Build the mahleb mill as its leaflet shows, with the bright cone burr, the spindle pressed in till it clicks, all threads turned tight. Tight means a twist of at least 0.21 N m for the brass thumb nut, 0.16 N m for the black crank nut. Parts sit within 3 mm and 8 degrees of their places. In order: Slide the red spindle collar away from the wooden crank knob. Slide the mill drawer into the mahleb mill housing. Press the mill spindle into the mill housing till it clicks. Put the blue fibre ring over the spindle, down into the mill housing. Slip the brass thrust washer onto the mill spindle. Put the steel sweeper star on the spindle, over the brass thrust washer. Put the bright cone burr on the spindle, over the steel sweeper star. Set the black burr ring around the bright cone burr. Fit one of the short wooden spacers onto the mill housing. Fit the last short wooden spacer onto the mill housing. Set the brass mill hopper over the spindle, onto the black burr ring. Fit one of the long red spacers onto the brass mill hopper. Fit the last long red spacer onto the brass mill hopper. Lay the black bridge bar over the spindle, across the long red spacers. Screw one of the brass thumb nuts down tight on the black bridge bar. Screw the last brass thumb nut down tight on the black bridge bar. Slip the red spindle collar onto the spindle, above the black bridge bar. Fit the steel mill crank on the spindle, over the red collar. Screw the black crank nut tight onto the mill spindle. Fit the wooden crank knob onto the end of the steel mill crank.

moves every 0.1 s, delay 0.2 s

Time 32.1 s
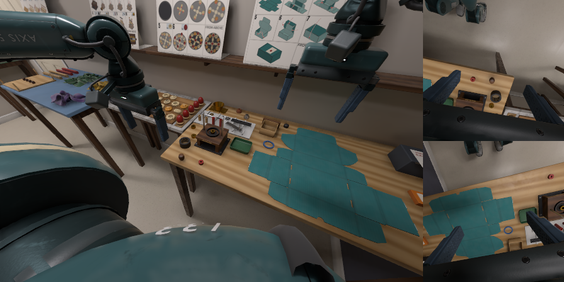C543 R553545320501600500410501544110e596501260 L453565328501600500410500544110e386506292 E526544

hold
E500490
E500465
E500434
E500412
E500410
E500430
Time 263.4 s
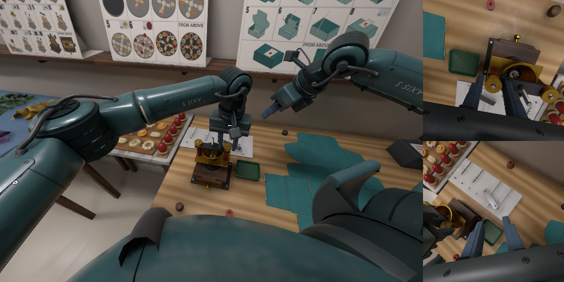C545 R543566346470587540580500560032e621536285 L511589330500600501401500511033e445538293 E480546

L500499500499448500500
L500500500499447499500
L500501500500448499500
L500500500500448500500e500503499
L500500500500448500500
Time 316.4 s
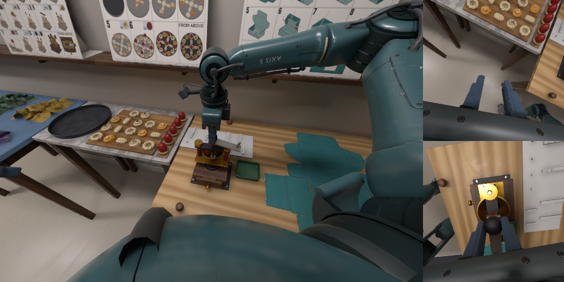C545 R499580332499600500531500595027e573513324 L389565291498586550600500504032e368537194 E480546

R501500500499555499500
R501500500499555499500e497491497
R501500499500555499500
R501500499500555499500
R501499500499555500500e497488495
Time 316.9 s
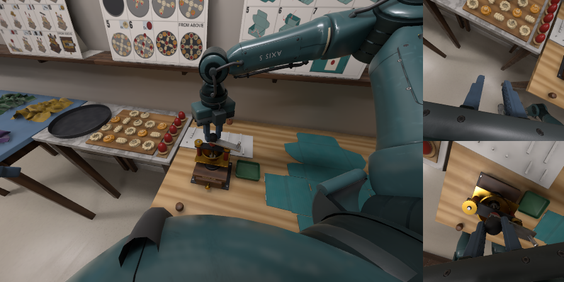C545 R499580332500600500597500524027e571508322 L389564291498586550600500504032e368537194 E480546

R501499500499555500500
R501499499499555499500
R501499499499555499500
R500499500499555499500
R500499500499555499500e492485494
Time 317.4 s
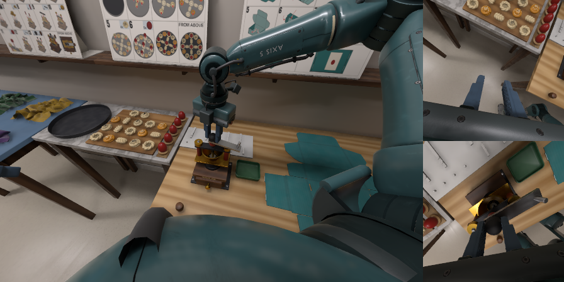C545 R499580332499600500571500430027e570502320 L389564291498586550600500504032e368537194 E480546

R500499500500547499510
R500499500500510499506
R501499500500473500500
R501500500500471500500
hold
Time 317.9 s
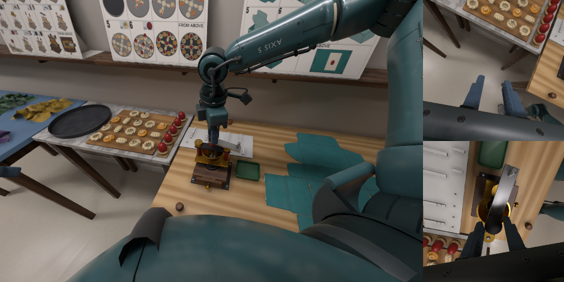C545 R499580332500600500539500408033e568499319 L389565291498586550600500504032e368537194 E480546

hold
hold
hold
hold
R500500500500477500500
R500500500500455500500
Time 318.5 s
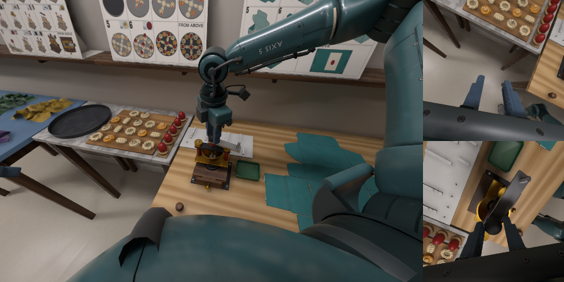C545 R499580332500600500548500413033e569500319 L389565291498586550600500504032e368537194 E480546

R500501500500446501500
R500501500500445501500
R500500500500445500500e503508503
R500500500501445500500
R499500500501445501500
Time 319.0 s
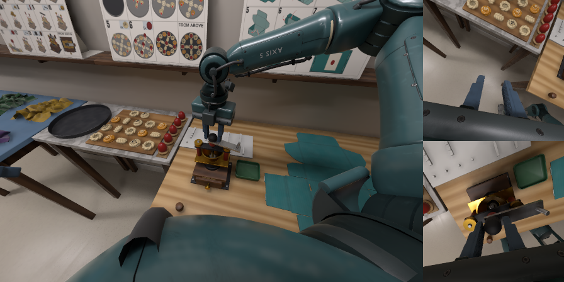C545 R499580332500600499599500487033e571506322 L389565291498586550600500504032e368536194 E480546

R500500500500445501500
R501500500500446500500e502508503
R500500500500446500500
R499500500500445501500
R500501500500445501500e502507502
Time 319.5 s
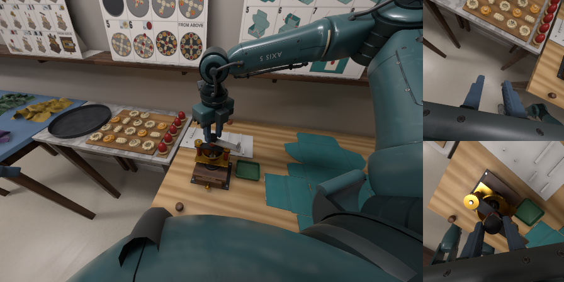C545 R499580332500600499564501577033e572511323 L389565291498586551600500504032e368537194 E480546

R501500500501445501500
R500500500501445500500
R500500500500445500500
R500500500500445500500e501507502
R500500500500445501500
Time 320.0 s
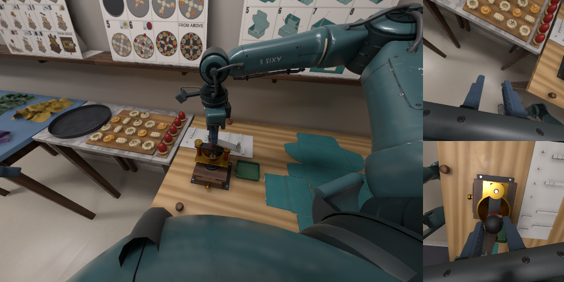C545 R499580332500600499468500595033e573515325 L389565291498586550600500504032e368537194 E480546

R500500500500445501500
R500500500501445500500e501505501
R500500500501445500500
R500500500500445500500
R500500500500446501500e501505501
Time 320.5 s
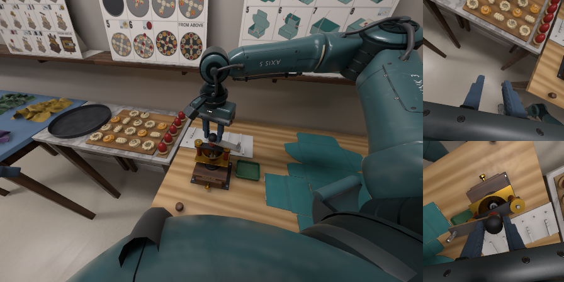C545 R499580332500600500403500523033e574518326 L389564291498586550600500504032e368537194 E480546

R500500500500446501500
R500500500500452500489
R500501500500490500500
R500500500500531500500e499495499
R501500500500551499500
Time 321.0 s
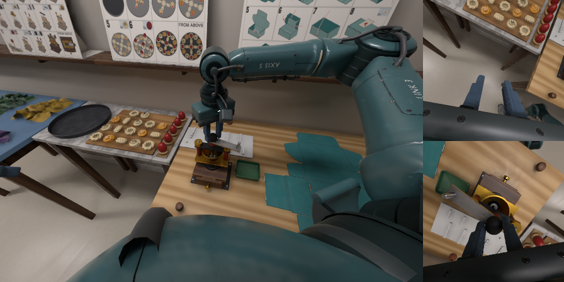C545 R499580332500600500413499450027e574521326 L389564291498586550600500504032e368537194 E480546

R501500500500555499500
R501500500500556499494e500492498
R501500500499556499500
R501500500499555499500
R501500500499555499500e499492498
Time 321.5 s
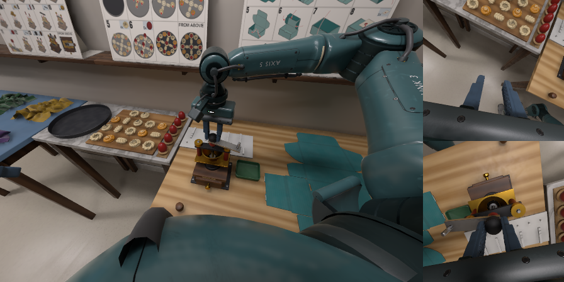C545 R499580332499600500411500545027e574518325 L389565291498586550600500504032e368537194 E480546

R501500500500555499500
R501500500499555499500
R501500500499555499500e498492498
R501500500499555499500
R501500500499555499500
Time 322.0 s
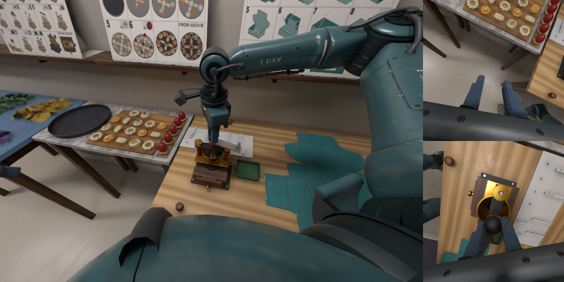C545 R499580332499600500491500600027e573514324 L389564291498586550600500504032e368537194 E480546

R501500500499555499500e499490497
R501500500499555499500
R501500500499555499500
R501500500499555500500
R501500500500555500500e498489496
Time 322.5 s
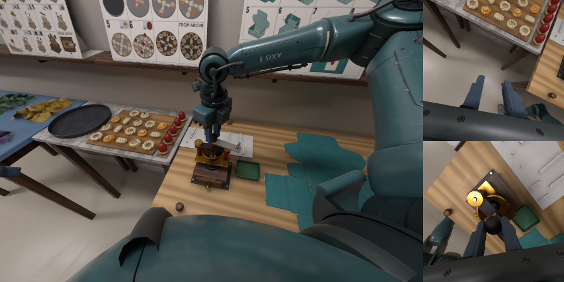C545 R499580332500600500580500560027e572510323 L389565291498586551600500504032e368537194 E480546

R501500500500555499500
R501500500499555499500
R501500500499555499500
R501499500500555499500e495487495
R501499500500555499500
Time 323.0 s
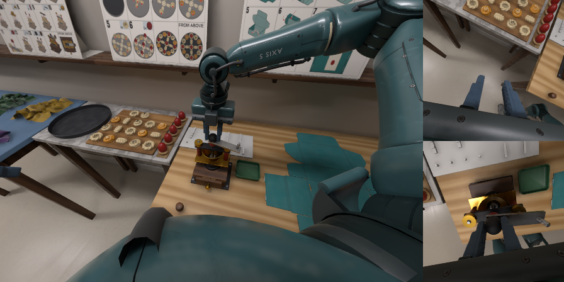C545 R499580332499600499593500464027e571505321 L389565291498586550600500504032e368537194 E480546

R501499500499555499500
R501499500499555499500e493486494
R500499500499547499510
R500499500500510499506
R501499500500470500500
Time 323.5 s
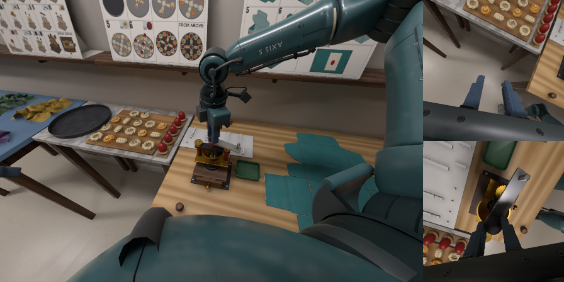C545 R499580332500600500523500403029e568499319 L389565291498586550600500504032e368537194 E480546

R501500500500449500500
R500501500500445500500
R499500500500445500500
R500500500500445501500e504509503
R500500500500445501500
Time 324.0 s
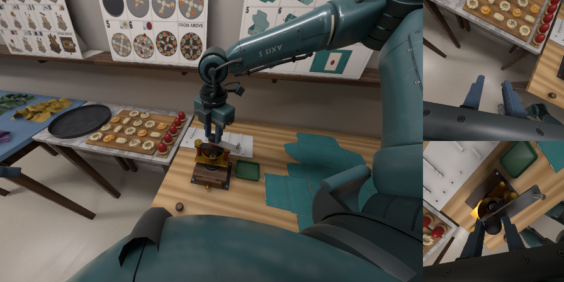C545 R499580332500600500586500448033e570504321 L389565291498586550600500504032e368537194 E480546

R500500500501445501500
R500500500501445500500
R500501500500449500500
R500500500500468500500
R500500500500488500500
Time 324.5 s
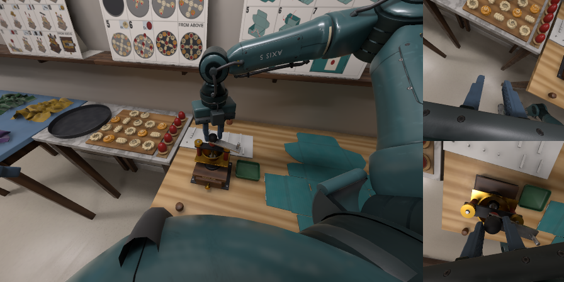C545 R499580332500600500590500544033e572509323 L389564291498586550600500504032e368537194 E480546

hold
hold
R500500500500478501500e501500500
R500500500500455501500
R500500500500446500500
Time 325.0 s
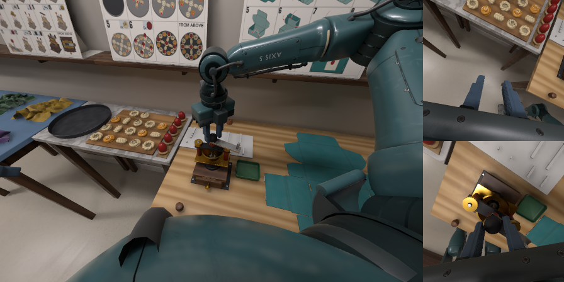C545 R499580332500600499578500563033e572510323 L389565291498586551600500504032e368537194 E480546

R500501500501445500500
R500500500500445501500
R501500500500445501500e502506501
R500500500500445501500
R500500500501445500500
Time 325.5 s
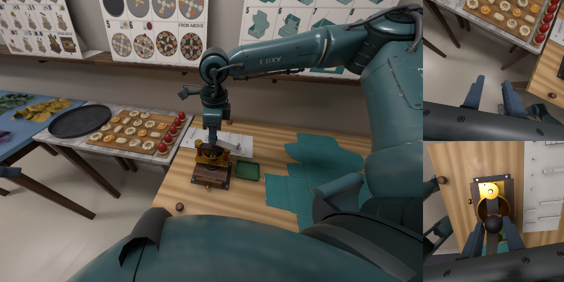C545 R499580332500600499488501599033e573515325 L389565291498586550600500504032e368536194 E480546

R500500500501445500500
R500500500500445500500e501504501
R500500500500445500500
R500500500500446501500
R500501500500446501500
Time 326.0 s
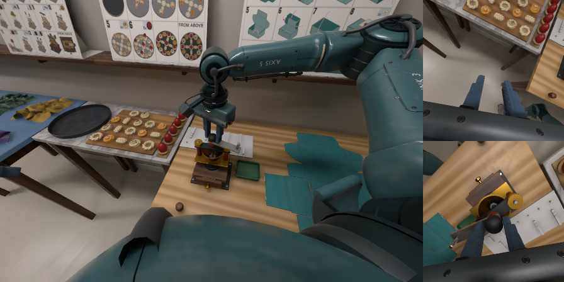C545 R499580332500600500409500542033e574518325 L389564291498586550600500504032e368537194 E480546

R500501500500445500500e501504501
R500500500500445500500
R500499500500452500489
R500500500500490500500
R500500500500531500500
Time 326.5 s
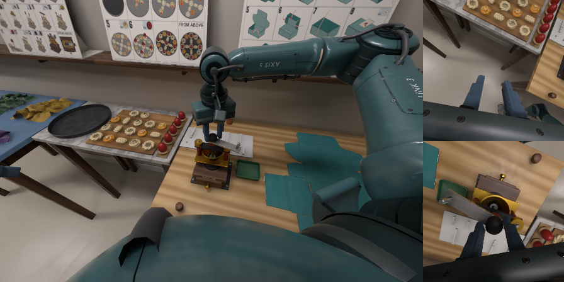C545 R499580332500600499414500448030e574521326 L389564291498586550600500504032e368537194 E480546

R501500500500551499500e501491498
R501500500500555499500
R501500500500556499494
R501500500500556499500
R501500500499555499500e499492498
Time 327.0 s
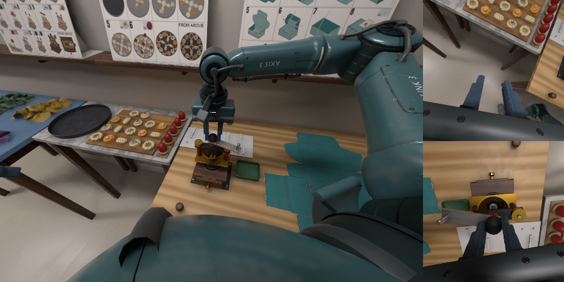C545 R499580332499600500403500525027e574519326 L389565291498586550600500504032e368537194 E480546

R501500500499555499500
R501500500500556499500
R501500500500556499500
R501500500499555499500e498491498
R501500500499555499500
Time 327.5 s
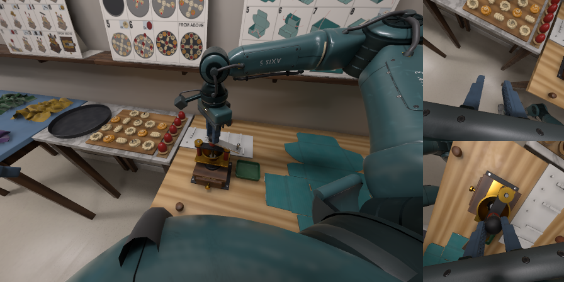C545 R499580332499600500471500596027e574516325 L389564291498586550600500504032e368537194 E480546

R501500500499556499500
R501500500499556499500e498491497
R501500500499555499500
R501500500499555499500
R501500500499555499500e498490497
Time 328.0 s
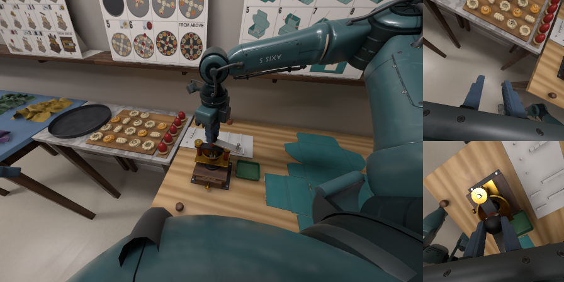C545 R499580332500600500566500575027e572511324 L389564291498586550600500504032e368537194 E480546

R501500500500555499500
R501500500500555499500
R501499500500555499500
R501499500500555499500e496487495
R501499500500555499500
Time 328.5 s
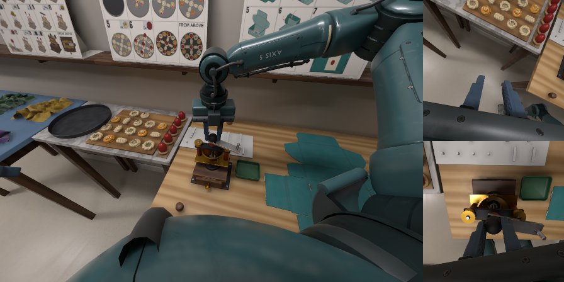C545 R499580332500600500599500484027e571507322 L389565291498586550600500504032e368537194 E480546

R501499500499555499500
R501499500499555499500
R500499500500555499500e494486494
R500499500500547499510
R500499500500510500506
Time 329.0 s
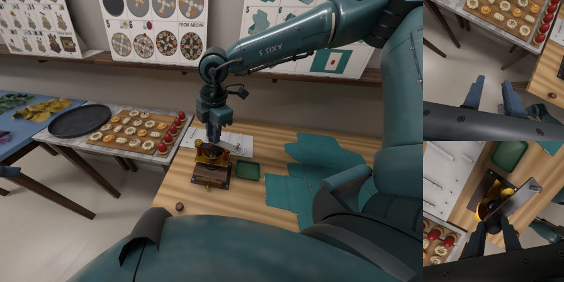C545 R499580332500600500538500408027e569500319 L389564291498586550600500504032e368537194 E480546

R500499500500469500500
R501500500500449500500
R500501500500445500500e504510505
R500501500500445500500
R500500500500445501500
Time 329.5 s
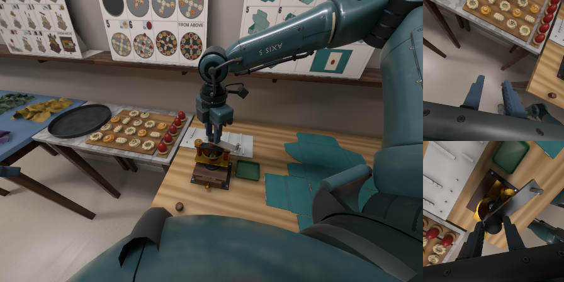C545 R499580332500600500574500432033e570503321 L389564291498586550600500504032e368537194 E480546

R500500500500445501500
R500500500501445501500e502509503
R500500500501445500500
R500500500500445500500
R500500500500446500500
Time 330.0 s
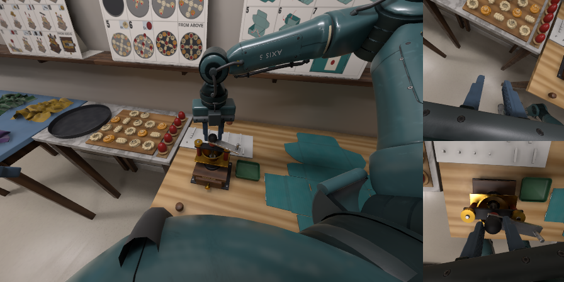C545 R499580332500600500596500527033e572509323 L389565291498586550600500504032e368537194 E480546

R500500500500446501500e502506502
R500500499500445501500
R500500500500445501500
R500501500501445501500
R500500500501445500500e501507502
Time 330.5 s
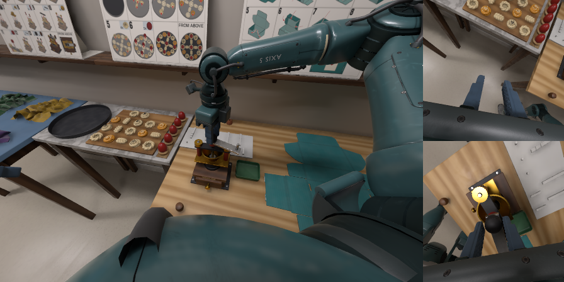C545 R499580332500600499528501596033e573513324 L389565291498586551600500504032e368537194 E480546

R500500500500445500500
R500500500500449500500e501504501
R500500500500468500500
R500500500500488500500
hold
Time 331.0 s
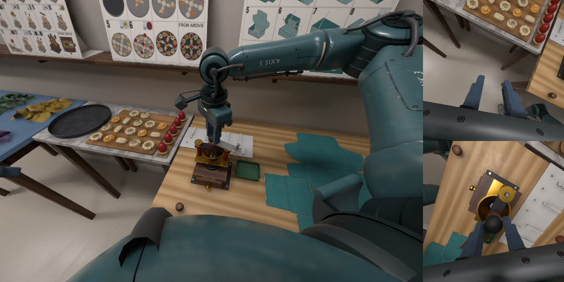C545 R499580332500600500444500583033e573516325 L389565291498586550600500504032e368537194 E480546

hold
R500500500500478501500
R500500500500455501500
R500500500500446500500
R500500500501445500500e500504501
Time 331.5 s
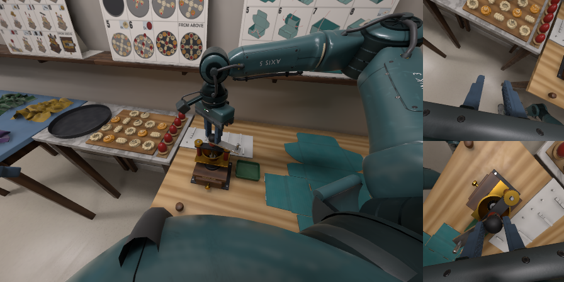C545 R499580332499600499420500559033e574518325 L389565291498586550600500504032e368537194 E480546

R500500500501445501500
R501500500500445500500
R500500500500445500500e501504501
R499500500500452500482
R500500500500489500500
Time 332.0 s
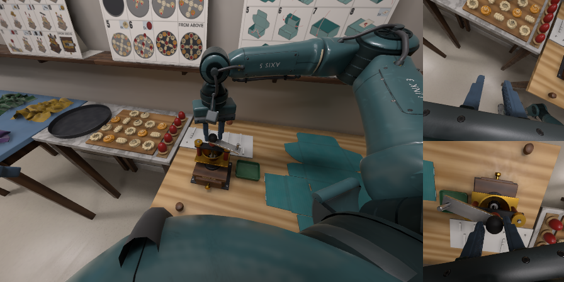C545 R499580332500600500407500463033e574521326 L389564291498586550600500504032e368537194 E480546

R500500500500529500500
R501500500500549500500
R501500500500553499500e500491498
R501500500499553499500
R501500500499553499500
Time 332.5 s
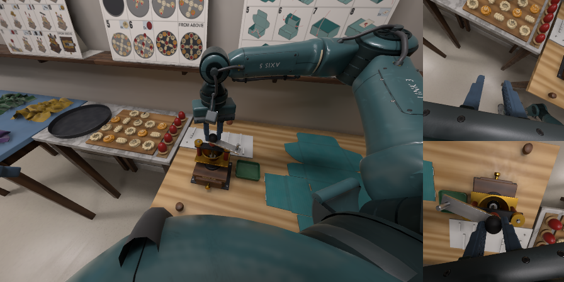C545 R499580332500600500400500503027e574519326 L389564291498586550600500504032e368537194 E480546

R501500500499553499500
R501500500500553499500e499492498
R501500500499552499500
R501500500499552499500
R501500500499553499500e498492498
